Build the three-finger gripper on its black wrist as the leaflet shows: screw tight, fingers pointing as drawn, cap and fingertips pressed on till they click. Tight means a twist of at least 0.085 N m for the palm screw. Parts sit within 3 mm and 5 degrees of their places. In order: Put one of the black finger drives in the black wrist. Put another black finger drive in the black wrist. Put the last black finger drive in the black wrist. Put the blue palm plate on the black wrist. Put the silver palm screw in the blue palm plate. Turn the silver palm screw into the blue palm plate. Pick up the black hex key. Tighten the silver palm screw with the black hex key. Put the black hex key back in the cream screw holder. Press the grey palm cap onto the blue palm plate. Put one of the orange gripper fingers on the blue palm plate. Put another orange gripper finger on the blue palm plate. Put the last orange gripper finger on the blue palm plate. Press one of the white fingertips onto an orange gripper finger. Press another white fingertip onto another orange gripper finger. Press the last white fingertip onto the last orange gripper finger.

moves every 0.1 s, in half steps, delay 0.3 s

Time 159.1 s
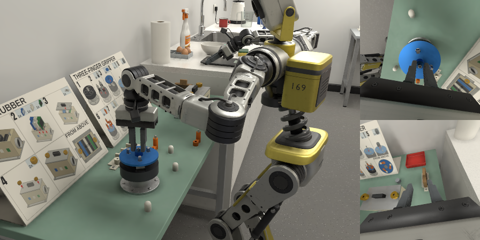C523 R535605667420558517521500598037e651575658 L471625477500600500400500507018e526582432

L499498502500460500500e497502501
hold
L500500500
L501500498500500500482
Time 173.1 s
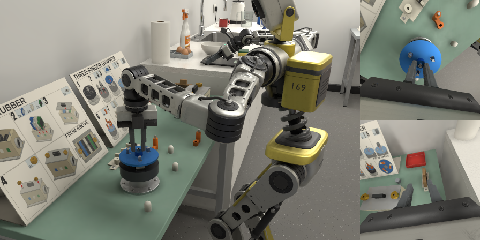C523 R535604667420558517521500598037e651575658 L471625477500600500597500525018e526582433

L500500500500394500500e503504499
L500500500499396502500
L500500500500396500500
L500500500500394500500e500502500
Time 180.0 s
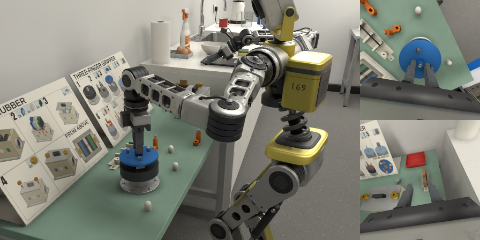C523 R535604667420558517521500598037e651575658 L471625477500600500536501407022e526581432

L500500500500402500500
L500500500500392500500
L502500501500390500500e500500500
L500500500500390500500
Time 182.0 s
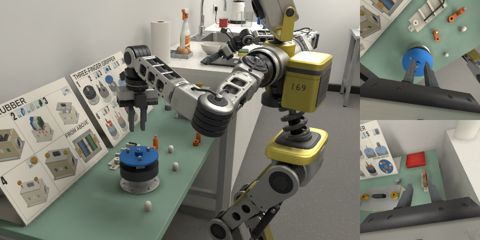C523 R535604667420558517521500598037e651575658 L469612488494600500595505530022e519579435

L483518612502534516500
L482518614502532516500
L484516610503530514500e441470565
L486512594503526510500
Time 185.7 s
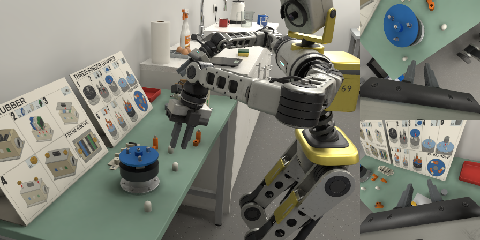C523 R501604613422558475469500595037e606575664 L499617468473596496592527530022e559565415

L439522587495528513492
L441526588495530513500
L441528588495530513500e444506570
L439532586495530513500e450508570
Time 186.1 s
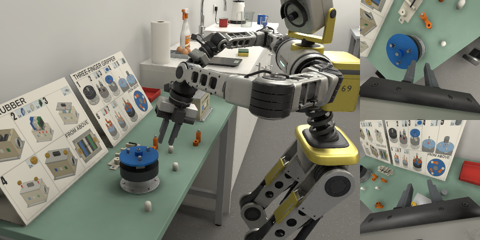C523 R501604613422558475469500595037e606575664 L488621483468595497593532516022e546564425

L441538582495530513500e457514569
L441546576495530513500
L445550566495526511500
L453554548496520509500
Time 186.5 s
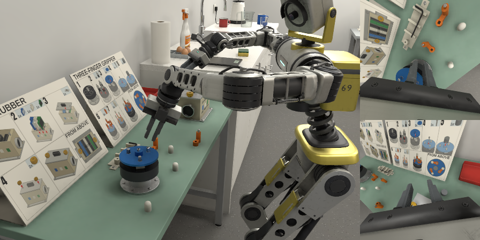C523 R501604613422558475469500595037e606574664 L475627502460592501591540495014e534566440

L462550530497516507500
L474540515498510506500
L484530508498506504500
L492518503
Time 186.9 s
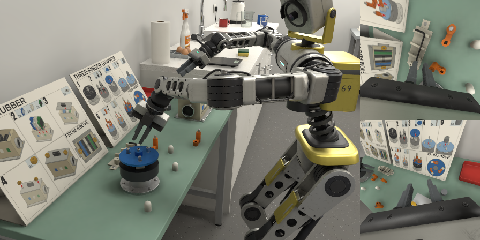C523 R501604613422558475469500595037e606575664 L464638516454589506586546476014e527572454

L496506500502502501500
hold
L499500497500500500500
hold
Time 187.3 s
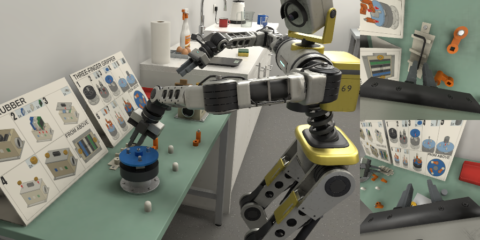C523 R501604613422558474469500595037e606575664 L460644519452588507583548471014e526576458

L500500500
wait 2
L496510500
L488520502500498500500
L488524502
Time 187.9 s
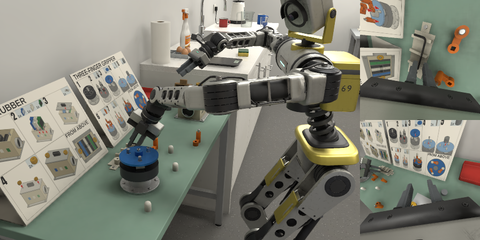C523 R501604613422558474469500595037e606575664 L460645519452587508583548471014e526576458

L490520503
L493516501
L494512500
L496506500
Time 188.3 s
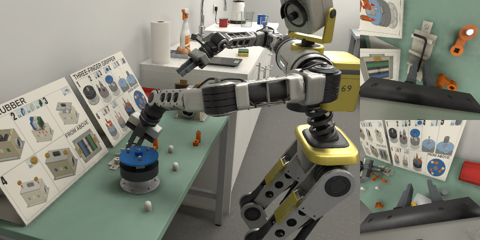C523 R501604613422558474469500595037e606575664 L458648519452588507583548472014e526578460

hold
hold
L500500500500500500486
hold
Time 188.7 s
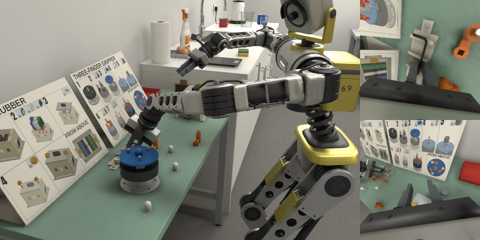C523 R501604613422558474469500595037e606575664 L457650519452587507583548472014e526580461

hold
hold
hold
hold
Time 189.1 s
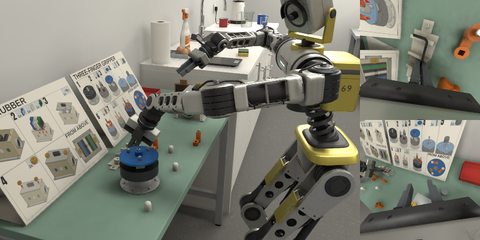C523 R501604613422558474469500595037e606575664 L457650519452587508583548472004e526580461

L503488499
L507476499
L514466497498502499500
L522466494493508497500
L521464491483514493500
L515466489476520490500
L509468489473522491500
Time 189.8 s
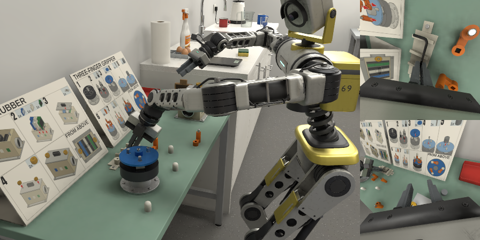C523 R501604613422558474469500595037e606575664 L458646519452588507583548471004e526577459

L506470485473522491500
L504472484473524491500
L502472484472524489500
L502476484472522489500
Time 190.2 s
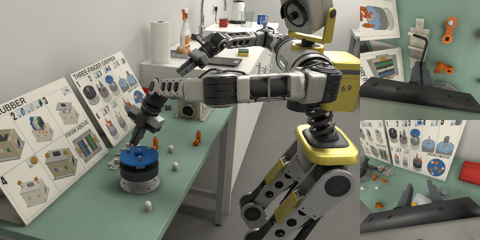C523 R501604613422558474469500595037e606575664 L462639517457590500580538454004e526571460

L502476484473522491500
L501478481473524491500
L501476481471524491500
L499478480471522491500
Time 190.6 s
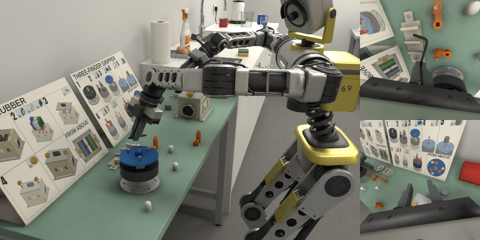C523 R501604613422558474469500595037e606575664 L463633513463592488573520434004e525567463

L499478482473522491500
L499480482473524491500
L497478481471524491500
L497478481471522491500
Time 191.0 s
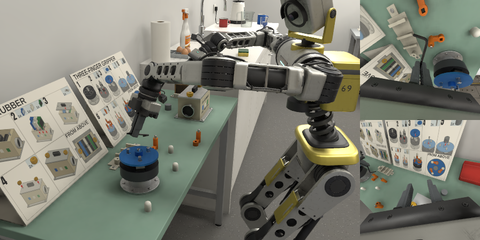C523 R501604613422558474469500595037e606575664 L463628509466591475561501420004e525563467

L497480480474522489500
L497480481474524489500
L497478481473524491500
L497478480471522491500
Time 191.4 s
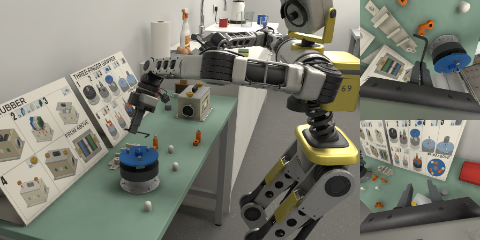C523 R501604613422558474469500595037e606575664 L462624505467587463545480413004e525560471

L496480479471522491500
L495480481473524491500
L495480481473524491500
L494480478471522491500
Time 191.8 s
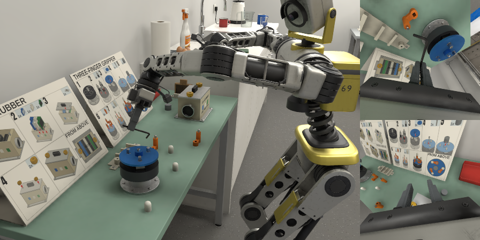C523 R501604613422558474469500595037e606575664 L462619501465581452528460413004e525558473

L494480478471522491500
L492478477473524491500
L492480477473524491500
L491482475473522491500
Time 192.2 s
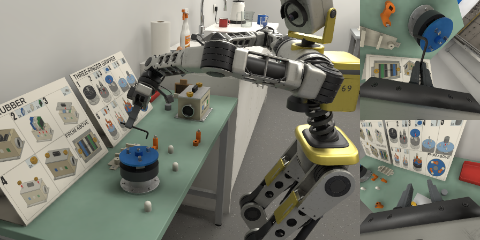C523 R501604613422558474469500595037e606575664 L460615496462572442510441420004e525555474

L492484473474522489500
L490492470474522489500
L492500473473522491500
L493510480477520493500
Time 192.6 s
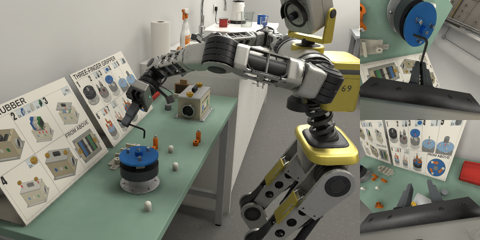C523 R501604613422558474469500595037e606575664 L459611491455563436493426433004e526553474

L496516490483516495500e496518490
L498518495487512495500
L497514497491508496500
L498508499
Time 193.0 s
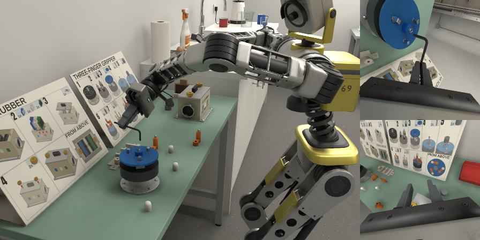C523 R501604613422558474469500595037e606575664 L457610486449553433478416450004e527551472

L500504500498502499500
hold
hold
hold
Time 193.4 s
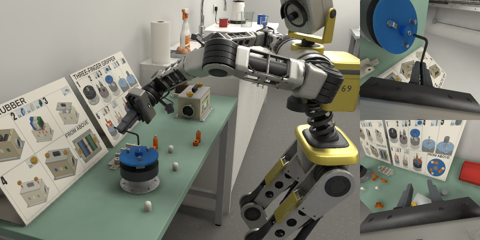C523 R501604613422558474469500595037e606575664 L456613485446550432473414458004e526554471

L500504500499500502500
L500508500497500503500
L502512501
L500510500497500503500
L500506500497500501500
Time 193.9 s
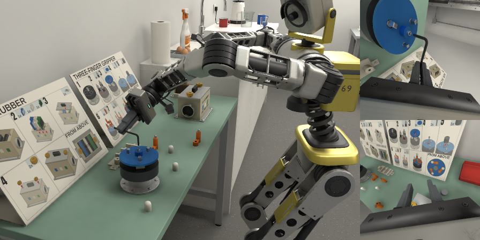C523 R501604613422558474469500595037e606575664 L456614485445549432473413458004e526554471

hold
hold
L501502498
L501504498
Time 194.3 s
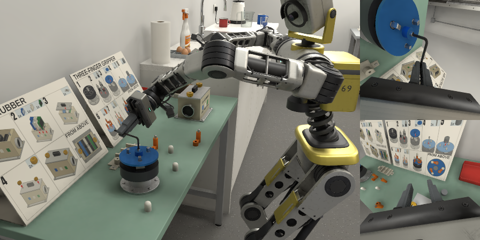C523 R501604613422558474469500595037e606575664 L456616485444547431474412461004e526556472

L501506498
L500508500
hold
L500506500
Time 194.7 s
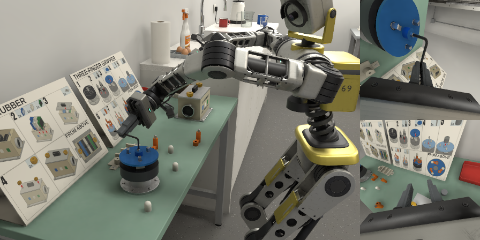C523 R501604613422558474469500595037e606575664 L456616485445547431474412461004e525556472

hold
hold
L504500506500512500500
L508500512500526500500e506492464
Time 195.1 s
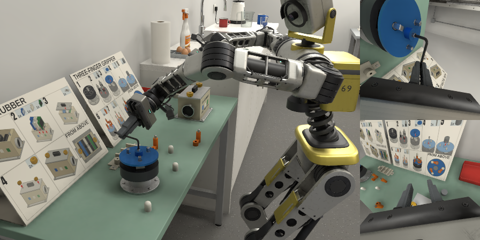C523 R501604613422558474469500595037e606575664 L456617485445547431474412461004e525557472

L511500515500534500500e510492448
L514500514500536500500e511492451
L514500514500536500500
L516500515501536498500
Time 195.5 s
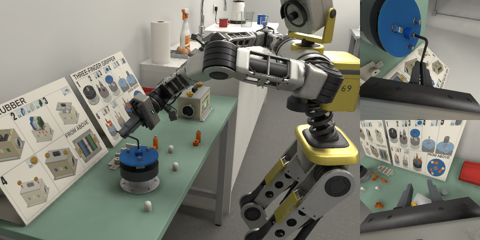C523 R501604613422558474469500595037e606575664 L457617487436547439469412464004e526555469

L516502513501536498500
L517502511498536499500
L517502511498532499500
L516502509499526497500
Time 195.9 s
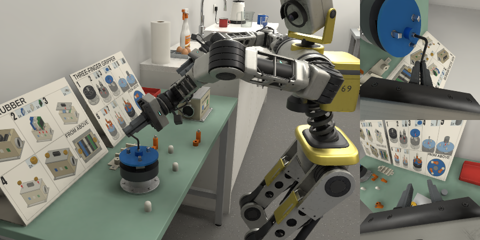C523 R501604613422558474469500595037e606575664 L460617490422547458461412473004e529553459

L511502505499516497500
L506502502499504497500
L499502497498490499500
L493500495498480499500
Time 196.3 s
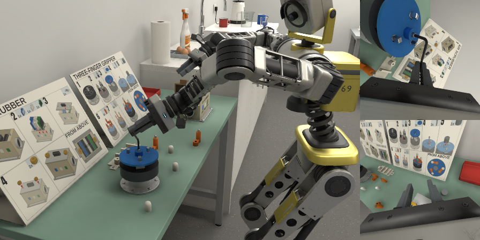C523 R501604613422558474469500595037e606575664 L463617491415547475457412482004e532551451

L495494496
L499488497500492500500
L501482498500498500500
L498482499
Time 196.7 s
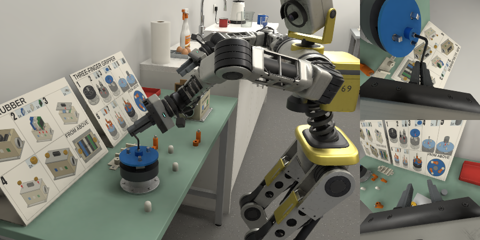C523 R501604613422558475469500595037e606575664 L462617491418547468458412479004e531551453

hold
L500496500
hold
hold
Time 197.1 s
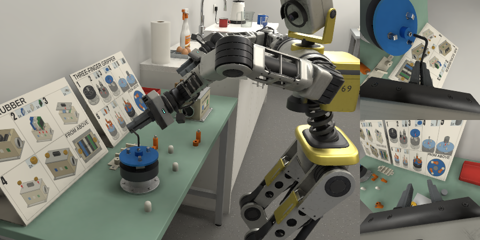C523 R501604613422558474469500595037e606575664 L462614491418547467458412479004e532549453

hold
L498496506506494500500
L497492514513488501500
L494490519519482501500
L493492523523478503500
L494496526527476502500
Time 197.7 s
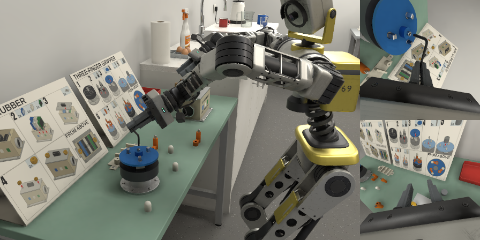C523 R501604613422558474469500595037e606575664 L462613491419547467459412476004e532549454

L494502526527476502500
L495506524527476502500
L495508524527476502500
L495510522529474503500
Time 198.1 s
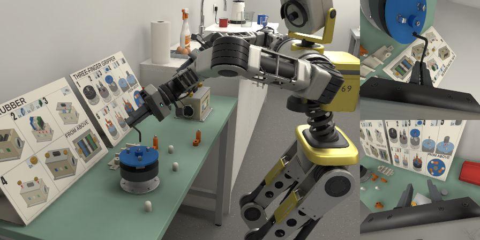C523 R501604613422558475469500595037e606575664 L461612496423552463465417456004e530551458

L495512522529474503500
L494514519527476502500
L497514518527476502500
L497514518527476502500
